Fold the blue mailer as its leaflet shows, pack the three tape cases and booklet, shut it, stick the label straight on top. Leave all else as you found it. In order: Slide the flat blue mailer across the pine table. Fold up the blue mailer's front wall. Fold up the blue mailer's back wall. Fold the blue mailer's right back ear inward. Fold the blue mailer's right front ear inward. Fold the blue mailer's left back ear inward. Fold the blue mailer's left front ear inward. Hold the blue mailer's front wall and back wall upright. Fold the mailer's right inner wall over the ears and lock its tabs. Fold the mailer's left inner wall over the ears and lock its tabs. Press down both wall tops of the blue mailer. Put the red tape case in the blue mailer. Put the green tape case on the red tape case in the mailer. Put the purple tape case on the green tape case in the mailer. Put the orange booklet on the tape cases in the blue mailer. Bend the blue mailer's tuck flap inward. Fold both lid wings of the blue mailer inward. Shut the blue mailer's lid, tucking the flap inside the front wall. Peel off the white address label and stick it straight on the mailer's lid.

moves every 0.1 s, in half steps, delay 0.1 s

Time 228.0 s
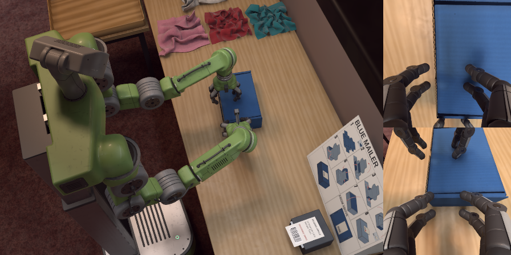C560 R512889473492573568599499513044t518471647i518530647m482530646r482470647e450853394 L503887507500600500599500512062t518539647i518462646m482461646r482539646e432842485

Rt500505500i500495500m500496500r500505500 L498494500
R498514498 L498478500r500500501
R497494492i500495500r500505500 L500464500
R497470484496502498500t500502500i500498500m500500501r500501500 L500462500
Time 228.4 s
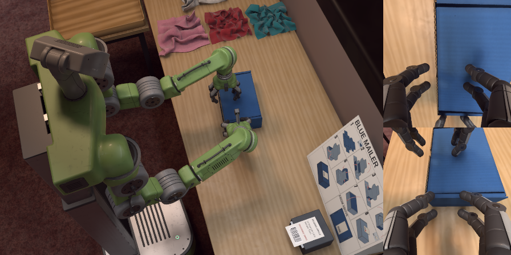C560 R512889473491573567599499513040t519473647i518529647m482527646r482474647e450853394 L503884507499600501599501512062t518539647i518461646m482461646r482539647e432841485

R496452480493506491500t500510497i500484496m500485497r500515496e487494493 L498460498
R492454477488508483500t500519493i500473490m500473490r500527490e475500492 L496462498
R484466473479512470500t500500501i500499500m500500501r500499500 L496476498
R479474472470514459500t500492502i500509503m500510503r500489503
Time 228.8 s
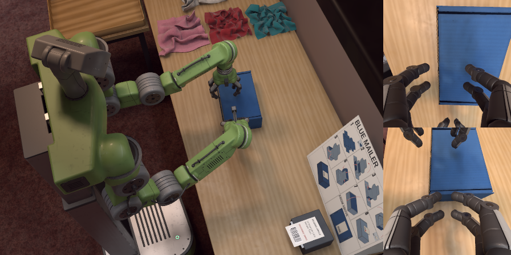C560 R511881469502578562599491508006t519487643i518510642m482509641r482492641e447852393 L503876507499600501599501512062t518539647i518461646m482461646r482539647e432835486

R479478470464516453500i500515505
R481478468464516453500t500496501
R481480468462516455500
R479482468460516457500
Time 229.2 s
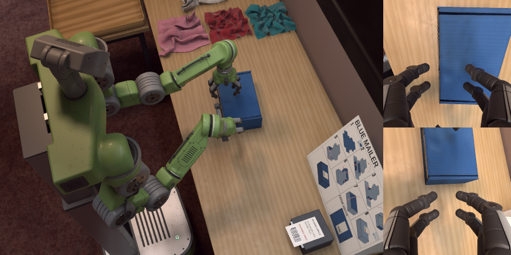C560 R508876460540585535590456504031t519476647i518524646m482524646r482476646e433854388 L503876507499600500599501512062t518539647i518461646m482461646r482539647e433835486

R479482468458518458500
R481482472460516461500
R488488483476510476500
R495498494491504491500
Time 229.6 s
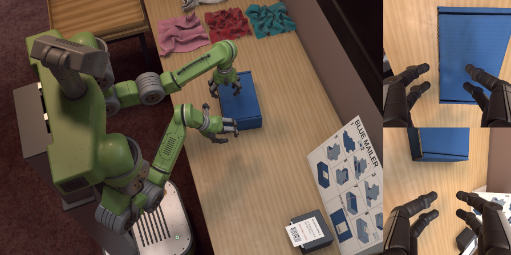C560 R505872454563577510577437509032t519476647i518524646m482524646r482476646e430854387 L503876507499600500599501512062t518539647i518461646m482461646r482539647e433835486

R498502498
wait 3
L498498498
hold
L498498498
